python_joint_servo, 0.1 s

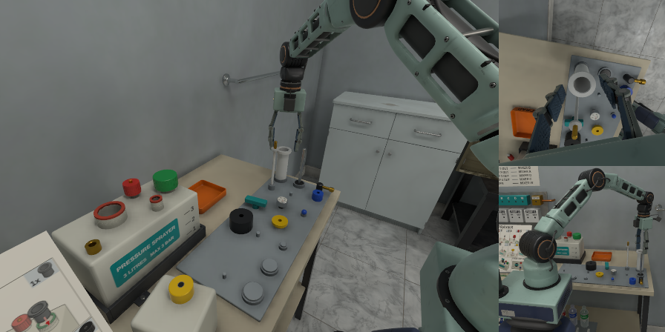R joints 34 49 -12 66 10 67 19, 504 -406 910, 0 0 -100, -91 -42 0, 70. Torso joints 313. Base. Camera 224 315 1232, 44 -76 -47, -86 -51 3
arm.servo_j([0.592, 0.855, -0.217, 1.144, 0.178, 1.166, 0.333])
arm.gripper.move(0.070)
torso.move(0.313)
base.move(0.000, 0.000, 0.000)

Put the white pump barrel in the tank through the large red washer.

arm.servo_j([0.592, 0.860, -0.216, 1.151, 0.179, 1.153, 0.333])
